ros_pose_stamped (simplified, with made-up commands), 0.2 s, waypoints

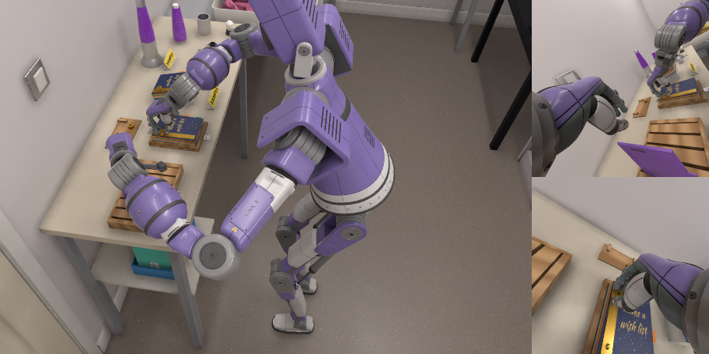R 519 -124 909, 0 1 -100, 98 -19 0, 12, tips 15 33 124, 24 59 125, 6 61 124, -10 42 56. L 518 128 1056, 24 -39 -89, -47 75 -46, 13, tips 15 -33 124, 24 -61 125, 7 -61 125, -10 -40 66. Base. Camera 27 939 2012, 8 -64 -77, -99 -15 2
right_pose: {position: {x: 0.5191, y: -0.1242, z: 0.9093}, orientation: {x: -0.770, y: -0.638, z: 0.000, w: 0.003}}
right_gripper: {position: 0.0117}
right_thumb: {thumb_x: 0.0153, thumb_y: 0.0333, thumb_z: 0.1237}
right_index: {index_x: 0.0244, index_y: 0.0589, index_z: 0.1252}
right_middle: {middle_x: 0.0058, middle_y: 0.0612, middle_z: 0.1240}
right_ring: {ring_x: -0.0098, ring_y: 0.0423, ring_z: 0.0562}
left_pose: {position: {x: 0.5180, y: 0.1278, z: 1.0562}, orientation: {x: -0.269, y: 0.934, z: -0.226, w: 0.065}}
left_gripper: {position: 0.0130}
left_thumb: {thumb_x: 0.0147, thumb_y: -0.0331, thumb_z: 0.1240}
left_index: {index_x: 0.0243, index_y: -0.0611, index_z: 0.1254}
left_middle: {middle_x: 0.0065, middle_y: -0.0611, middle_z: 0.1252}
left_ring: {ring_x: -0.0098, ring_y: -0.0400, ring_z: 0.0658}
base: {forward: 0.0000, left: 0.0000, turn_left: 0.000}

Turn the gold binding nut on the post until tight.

right_pose: {position: {x: 0.5198, y: -0.1263, z: 0.9103}, orientation: {x: -0.907, y: -0.421, z: -0.001, w: 0.003}}
right_gripper: {position: 0.0004}
right_thumb: {thumb_x: 0.0168, thumb_y: 0.0435, thumb_z: 0.1206}
right_index: {index_x: 0.0224, index_y: 0.0519, index_z: 0.1232}
right_middle: {middle_x: 0.0064, middle_y: 0.0575, middle_z: 0.1228}
right_ring: {ring_x: -0.0098, ring_y: 0.0433, ring_z: 0.0562}
left_pose: {position: {x: 0.5185, y: 0.1275, z: 1.0564}, orientation: {x: -0.269, y: 0.934, z: -0.226, w: 0.065}}
left_thumb: {thumb_x: 0.0148, thumb_y: -0.0334, thumb_z: 0.1240}
left_index: {index_x: 0.0243, index_y: -0.0612, index_z: 0.1254}
left_middle: {middle_x: 0.0065, middle_y: -0.0603, middle_z: 0.1252}
left_ring: {ring_x: -0.0098, ring_y: -0.0401, ring_z: 0.0656}
base: {forward: -0.0002, left: -0.0001, turn_left: 0.000}
